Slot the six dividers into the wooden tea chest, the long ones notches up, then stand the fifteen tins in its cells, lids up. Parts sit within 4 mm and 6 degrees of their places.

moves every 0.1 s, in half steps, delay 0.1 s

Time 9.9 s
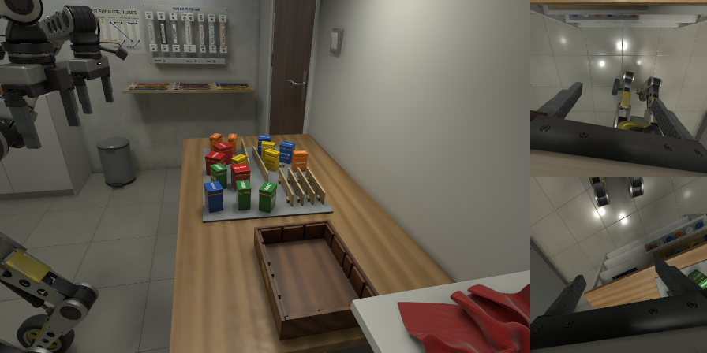C528 R402552385500600500502500600110e349512338 L385559459500600500498500400110e329520503

hold
B504500506
B514500521
B525501538
R504502503 L504502503 B532502549
B532501549
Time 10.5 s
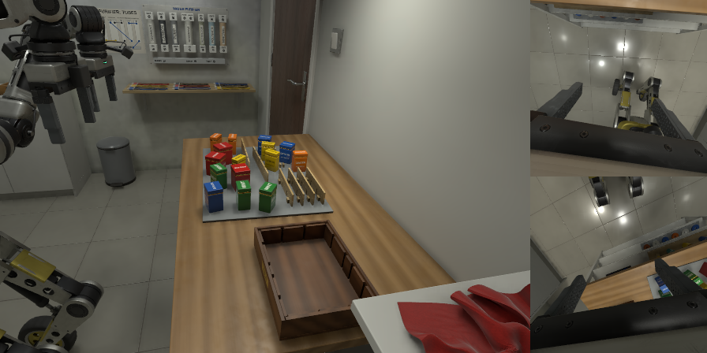C528 R410552392500600500495500600110e358512340 L387559465500600500505500400110e329520504

B525501539
R499500498 B513500521
B505500509
R498498496 B504500511
L501500497 B509500522
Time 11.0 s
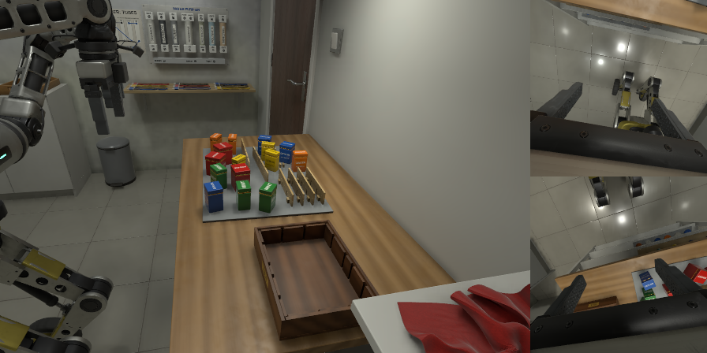C528 R419552404500600500484500599110e376512348 L389559474500600500516500401110e327520507

L503502501 B515501534
R501502502 B521501544
R499500503 L499500503 B525501554
B528501562
R501500502 B531502568
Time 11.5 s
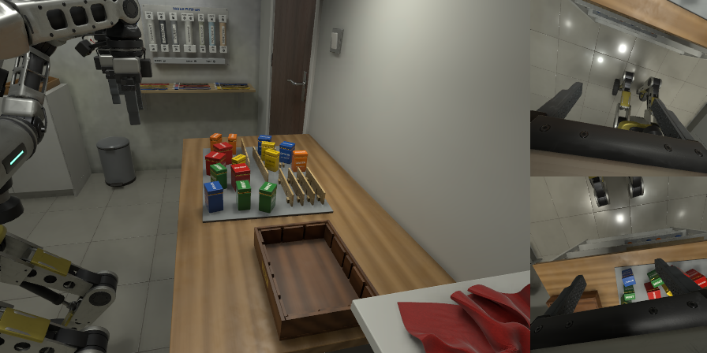C528 R429552425500600500466500594110e397512362 L386559489500600500534500406110e319520510

B533502572
B534503576
R498500501 L498500501 B535503578
B535503579
B535502577
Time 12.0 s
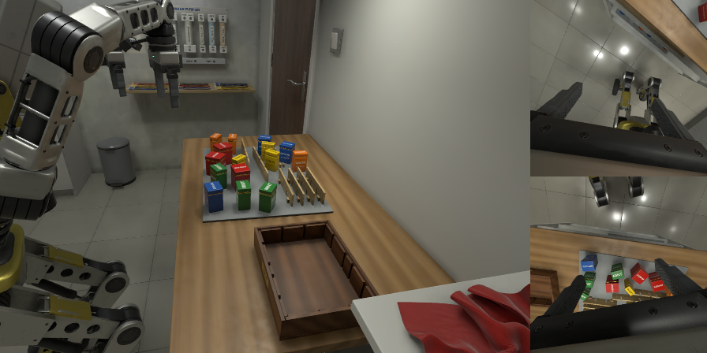C528 R435552462500600500441500581110e422512392 L377559510500600500559500419110e306521511

B533502574
B531502570
B529502564
B526501556
R502500499 L502500499 B521501548
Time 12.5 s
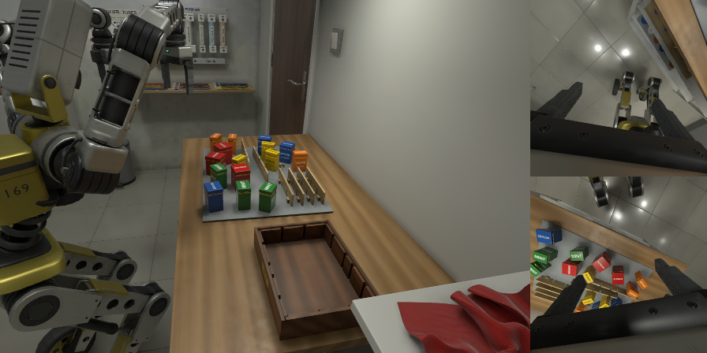C528 R433552494500600500423500563110e438512423 L363559526500600500577500437110e295521509

B517501539
B512501528
L502500499 B508500517
R503500496
L502500499
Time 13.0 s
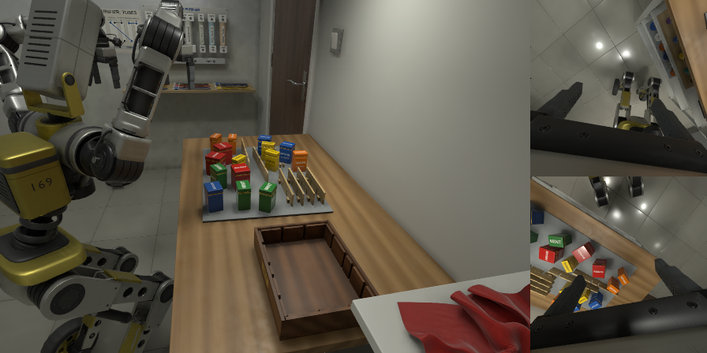C528 R430552505500600500417500556110e441512435 L358559531500600500583500444110e291520508

hold
hold
R498500501
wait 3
L500498500
R500492500e500492500 L500492500e500492500
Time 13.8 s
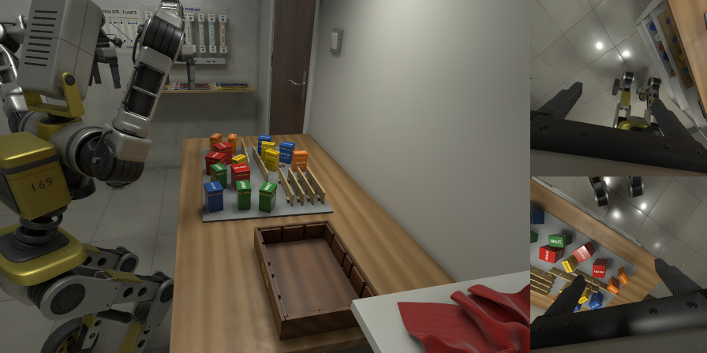C528 R430552505500600500417500556110e441512435 L358559531500600500583500444110e292520508

R500478500e500478500 L500480500e500478500
R500464500e500464500 L500466500e500464500
R500454500e500458500 L500454500e502458499
R500448500e498458501 L500448500e504456498
R500454500e498460501 L500452500e502458499
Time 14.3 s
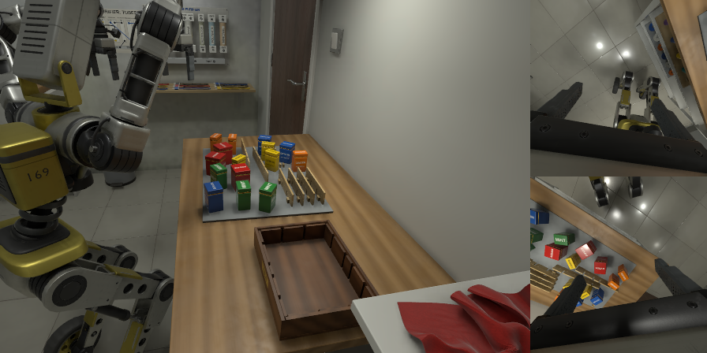C528 R430543505500600500417500556110e441506435 L358550531500600500583500444110e292514508

R500460500e500460500 L500458500e500460500
R500462500e500460500 L500462500e500460500
R500460500e500460500 L500462500e500460500
R500460500e500460500 L500460500e500460500
R500460500e500460500 L500458500e500460500
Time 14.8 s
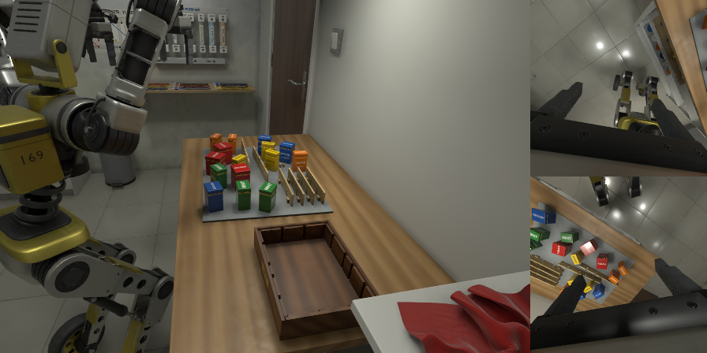C528 R430532505500600500417500556110e441495435 L358539531500600500583500444110e292502507

R500460500e500460500 L500460500e500460500
R500460500e500460500 L500460500e500460500
R500460500e500460500 L500462500e500460500
R500466500e502460499 L502466499e498460501
R500478500e504464498 L500478500e497468504
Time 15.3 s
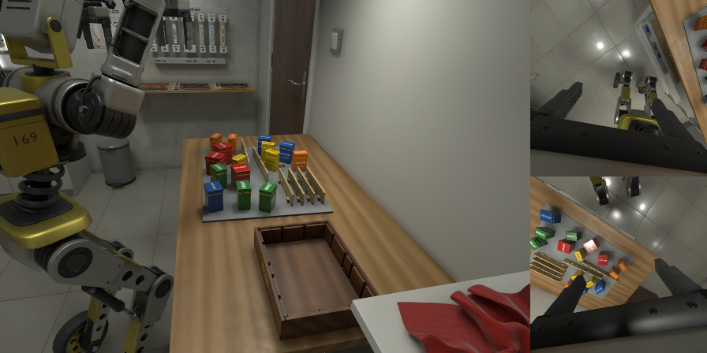C528 R430521505500600500417500556110e441484435 L358528531500600500583500444110e292491507

hold
hold
L500500500
hold
hold
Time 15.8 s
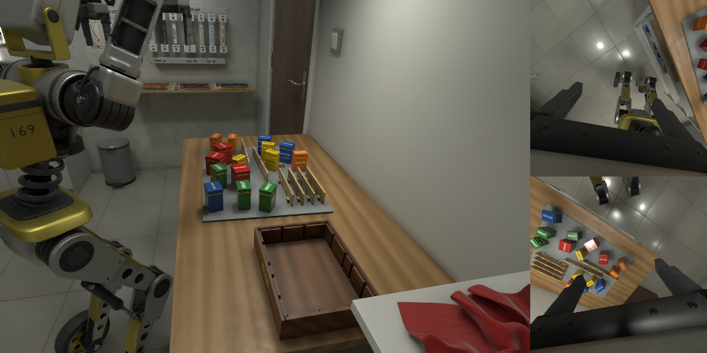C528 R430519505500600500417500556110e441479435 L358526531500600500583500444110e292487508

R507510501498508501460e512506503
R517522503498520501460e528514507
R531540505497538504460e542524509
R543554507496550506460
R548564508494558507460e541526507
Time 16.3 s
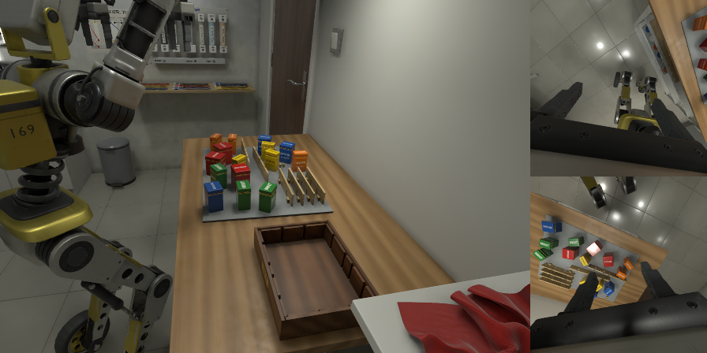C528 R436527506497600498434500575040e449484436 L358526531500600500583500444110e292488508

R549566510494560507481e545530507
R549566510495560509500e551536505
R549566510497560508500e554542501
R549566510499562507500e552544498
R550566512500562509500e551546496
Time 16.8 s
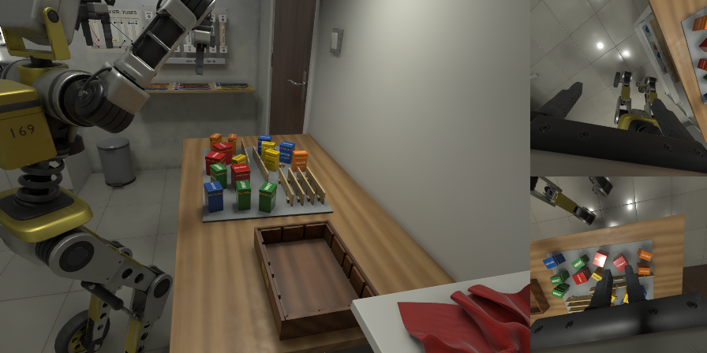C528 R448544508489599498480500598021e459491438 L358526531500600500583500444110e291487508

R552566511500560509500e545542492
R552566511502560508500e542544491
R550566512502562508500e537540489
R551564514503562507500e534540488
R551564514505560506500e533540487
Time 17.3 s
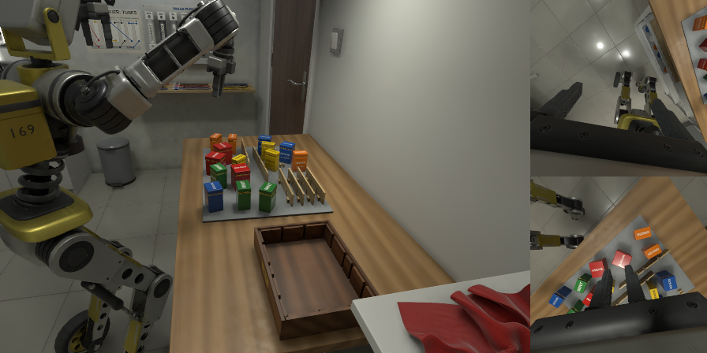C528 R462562512482598507537500593021e471503436 L358526531500600500583500444110e291487508

R551566514505560506500e533544485
R552566513505560506500e530544484
R553566515507560506500
R555566514509562505500e522538485
R555564514509562505500e521540488
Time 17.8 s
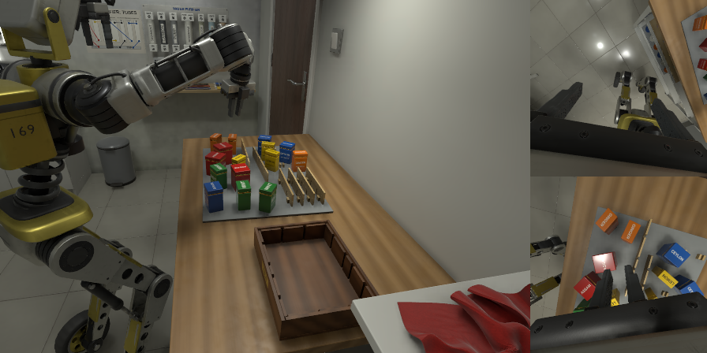C528 R477582516485596524585500553021e481517432 L358526531500600500583500444110e292487508

R552566513508560503500e519542489
R550566512507554501500
R537558509507538501500
R522544505504522500500e507524501
R508524503502510499500
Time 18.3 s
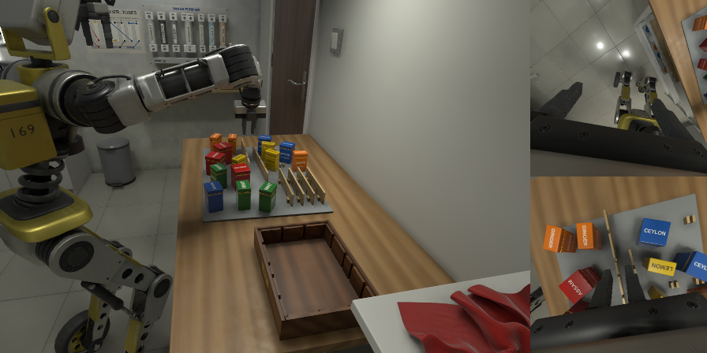C528 R488597519494594533599500516021e484524431 L358526531500600500583500444110e292487508

hold
hold
hold
R492506502500498500500
R485512505500496500500
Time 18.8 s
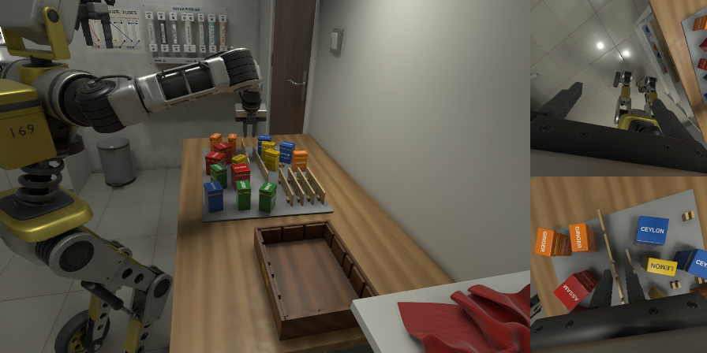C528 R489599519496594534599500513021e484526431 L358526531500600500583500444110e291487508

R480514509500494500500
R482514508
R489524505500498500500
R496538502
R500554500
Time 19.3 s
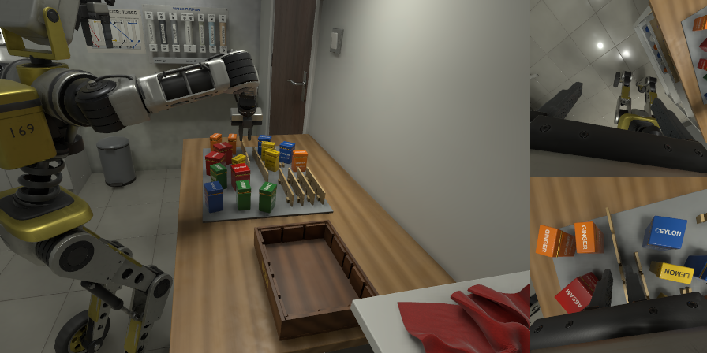C528 R485605521494594534599500517021e484529434 L358526531500600500583500444110e291487508

R502562499
R500556500
R500542500
R500524500
R502510499500500500479
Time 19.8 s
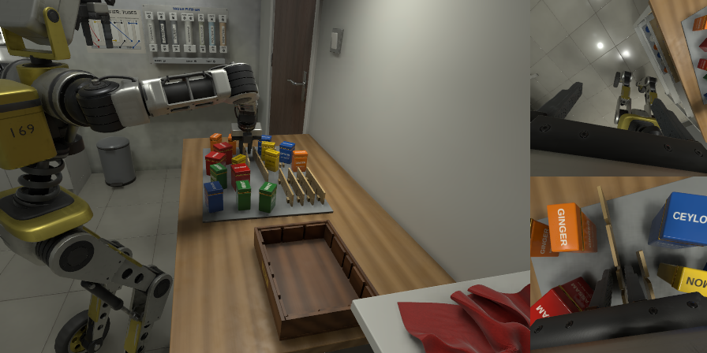C528 R485618521494594534599500517021e484535437 L358526531500600500583500444110e291487508

R500502500
hold
hold
R500496500
R500480500
R500456500
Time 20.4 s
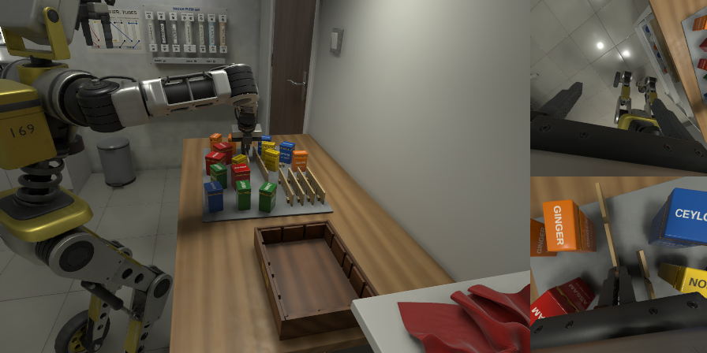C528 R485618521494594534599500517004e484535437 L358526531500600500583500444110e291487508

R500420500
R503392496
R514396469e502448453
R528418438
R544454409501500502500
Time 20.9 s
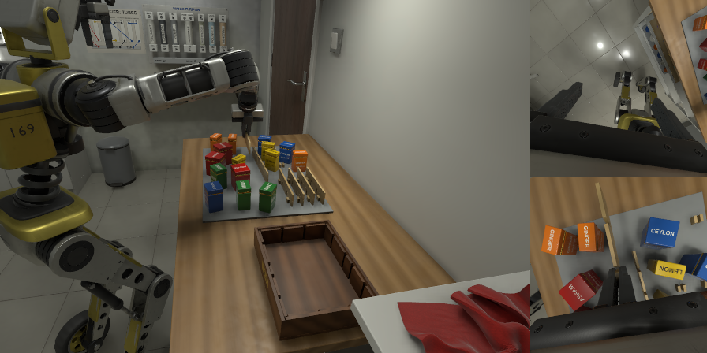C528 R487595516495594534599499517004e485524426 L358526531500600500583500444110e292487508

R552486390e521526384
R557500381501498502500
R559502380
R557500381
R554502380500500500500
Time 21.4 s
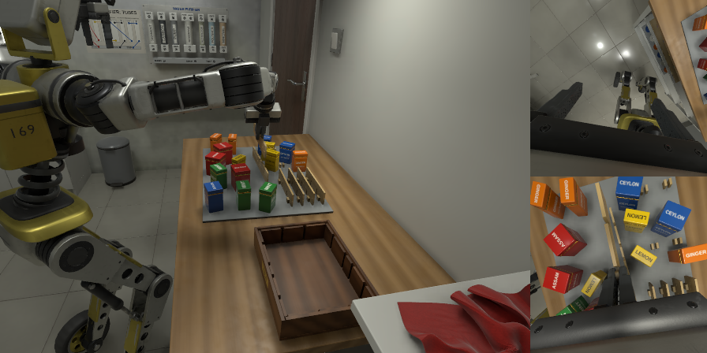C528 R501591486493593535598500517004e487532394 L358526531500600500583500444110e292487508

R553502378502500499500
R550502375
R547502374
R545502375500498500500
R540502373
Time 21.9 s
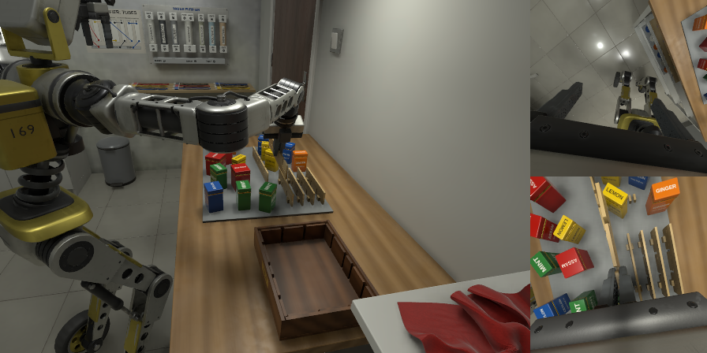C528 R515591453494593537598500518004e479545370 L358526531500600500583500444110e292487508

R537500372500500500500e460548448
R535500371500500500500e459550455
R532502370501500502500e464544466
R527502368
R524500367500500500500
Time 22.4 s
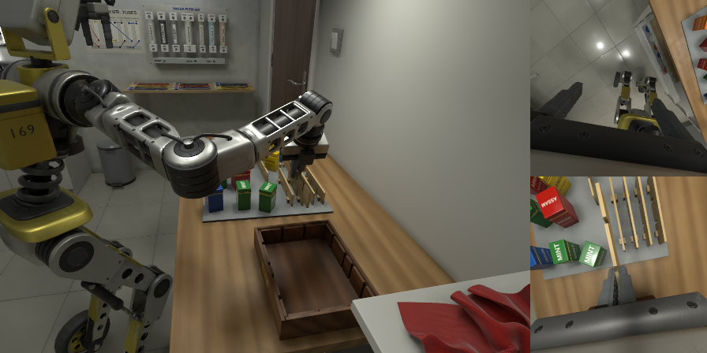C528 R524591419493592538598500518004e468557358 L358526531500600500583500444110e292487508

R521500366
R520502367
R520502367500500500500e491480485
R520504369e500470491
R518520379500498500500 L500500500
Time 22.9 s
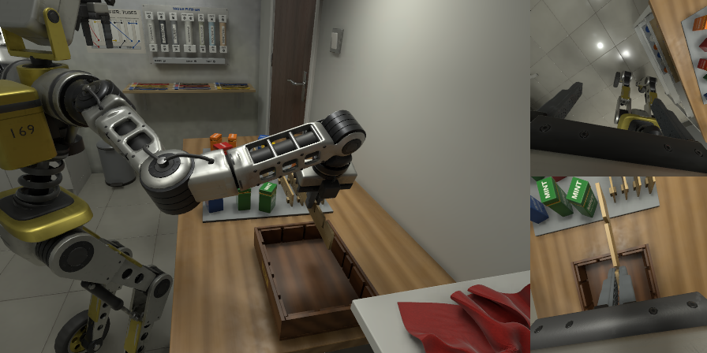C528 R529591387493592540598500518004e464557354 L358526531500600500583500444110e292487508

R516540398
R511550433
R506544471
R503526492
hold
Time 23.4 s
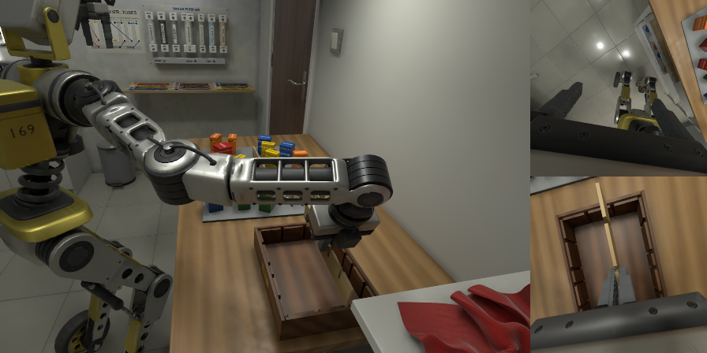C528 R532601365492591540598500519004e466554355 L358526531500600500583500444110e292487508

R502502499
hold
hold
R503498512
R506498522
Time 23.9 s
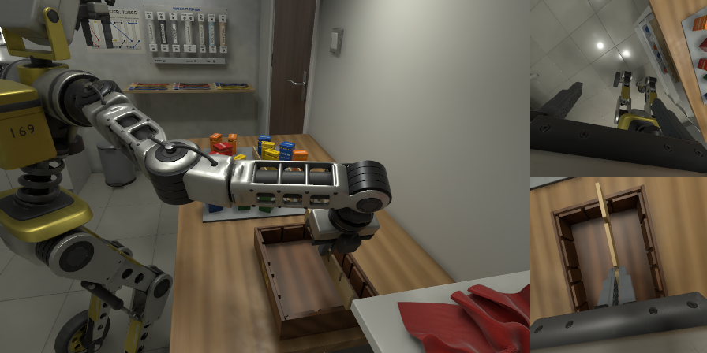C528 R533602364492592540598500519004e466554356 L358526531500600500583500444110e292487508

R506498526500498500500
R506500522
R504500514
hold
hold
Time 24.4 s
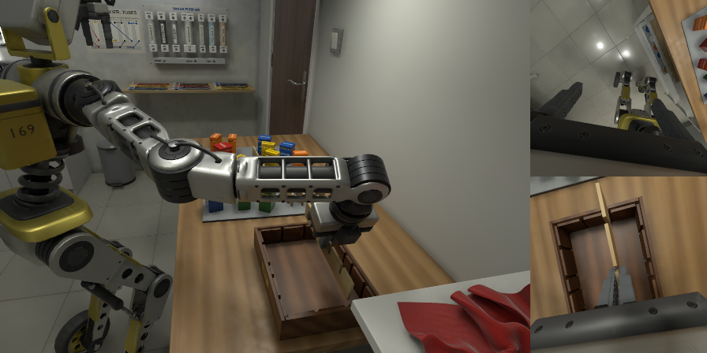C528 R534601370492592539598500520004e467554356 L358526531500600500583500444110e292487508

hold
R500522500
R499540498e501512502
R501532493e502510504
R502512490497500499500e501504502
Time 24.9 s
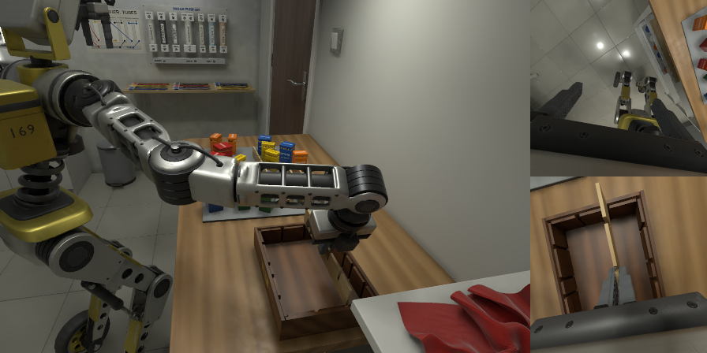C528 R534607369492591540598500520004e467555357 L358526531500600500583500444110e292487508

R501506493495500498500
R501512497490500498500
R499522498490500498500
R500530500493500499500
R500536500
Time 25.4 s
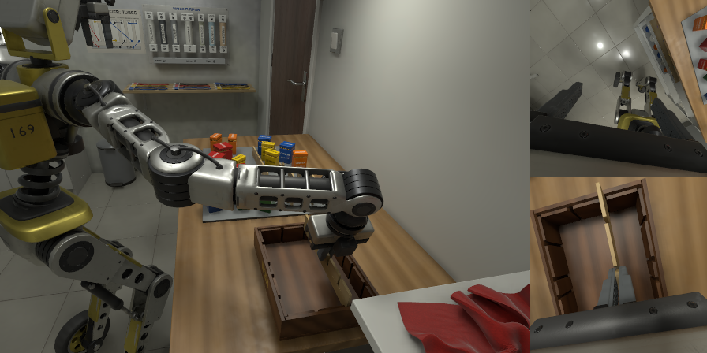C528 R534611369493594534598500520004e466556356 L358526531500600500583500444110e292487508

R499536498
R499528498
R499518498
hold
hold
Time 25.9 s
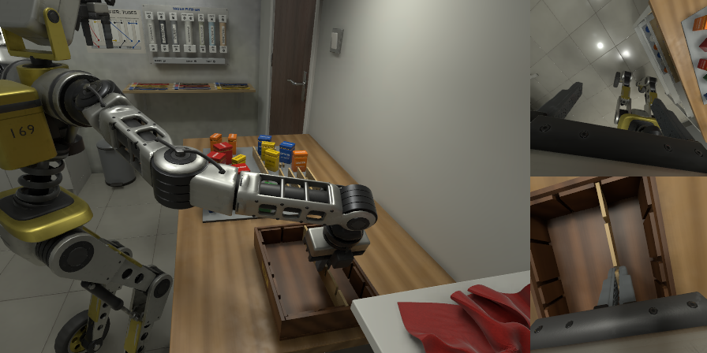C528 R534618369493594534598500520004e466557356 L358526531500600500583500444110e292487508

hold
R499500498500500500513
hold
hold
R501500502
R501490502
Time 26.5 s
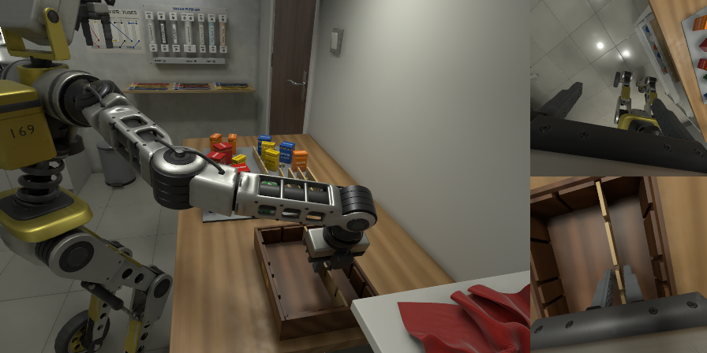C528 R534618369493594534598500520017e466557356 L358526531500600500583500444110e292487508

R500470500
R500438500500500500504e497490495
R499402503e497486495
R492402530498500501500e492490493
R480432576496500500500e489502490
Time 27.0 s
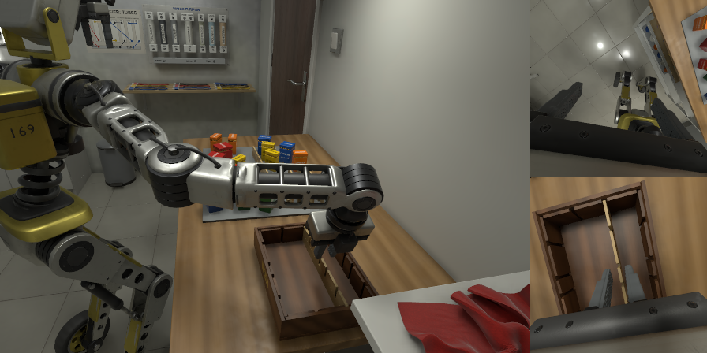C528 R534602370494594534598499520021e465555355 L358526531500600500583500444110e292487508

R472466610496500500500
R469486627497500499500
R466498631498498501500
R466502631496498502500e515494513
R466502631496500500500e525488521
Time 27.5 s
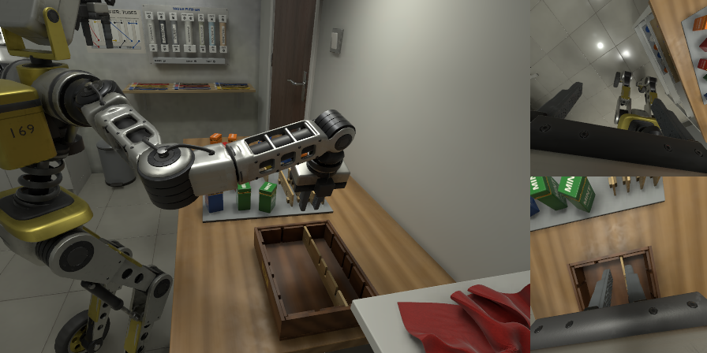C528 R527595397494595530598500521021e464555354 L358526531500600500583500444110e292487508

R467500632497500499500e534482530
R465500633497498499500e540476539
R467500632497498499500
R466502631497498499500
R466502631497500499500
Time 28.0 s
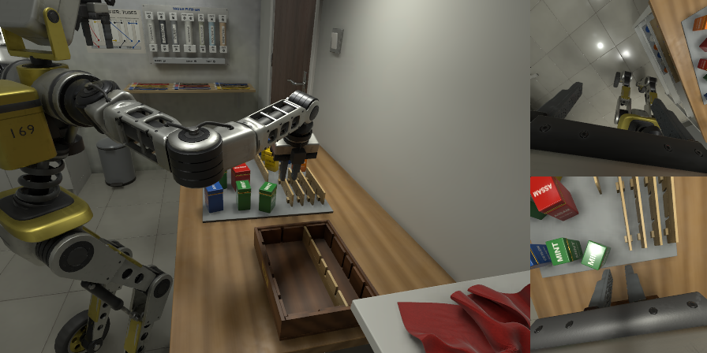C528 R518595432495597526598500522021e474549363 L358526531500600500583500444110e292487508

R466502631496500500500
R467500632
R467500632497498499500
R466500631497498499500e530456616
R466500631497500499500e521464620
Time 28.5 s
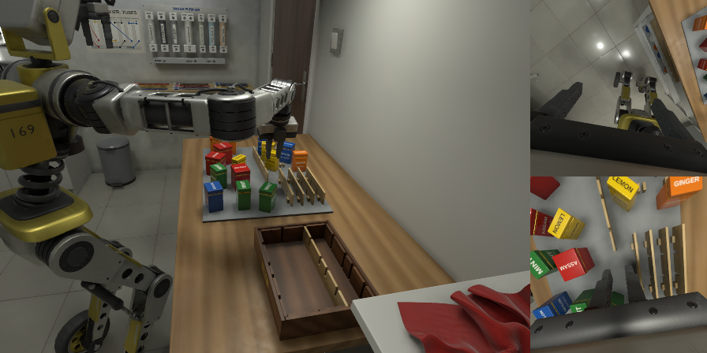C528 R507595471495598521597500523021e488536394 L358526531500600500583500444110e292487508

R468498630497500499500e510474626
R467504628497498499500e499482631
R470508624496498497500
R476516600
R485526562
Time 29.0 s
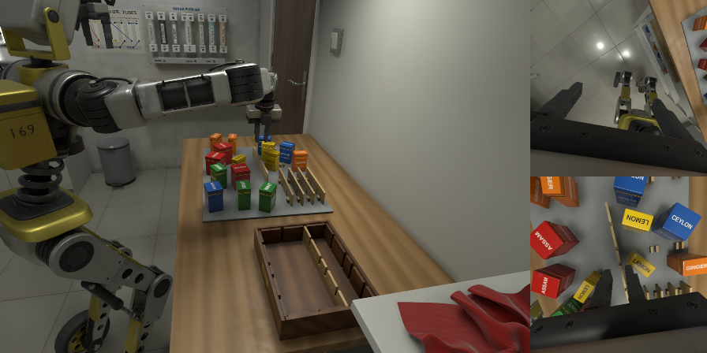C528 R499596502496598517597500524021e488532422 L358526531500600500583500444110e292487508

R494524529500500500500
hold
R501502502
hold
hold
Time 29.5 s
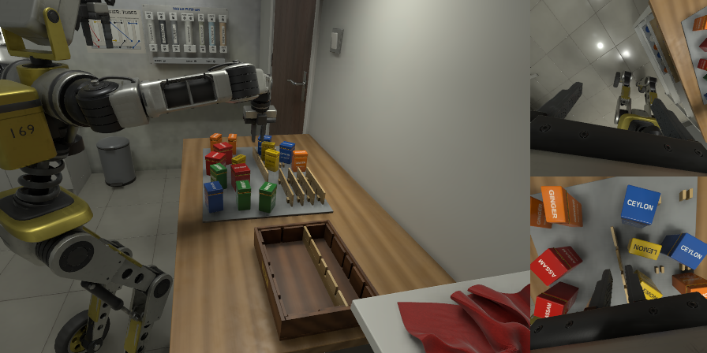C528 R497600510496598517597500524021e486534431 L358526531500600500583500444110e292487508

hold
R500510500
R500524500500502500500
R500540500
R500552500
R502556499
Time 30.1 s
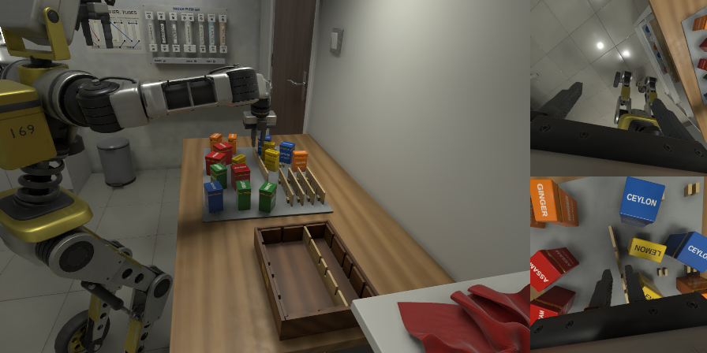C528 R497606510496598517597500523021e486536432 L358526531500600500583500444110e292487508

R500554500
R500542500
R500530500
R500516500
R500508500500500500479
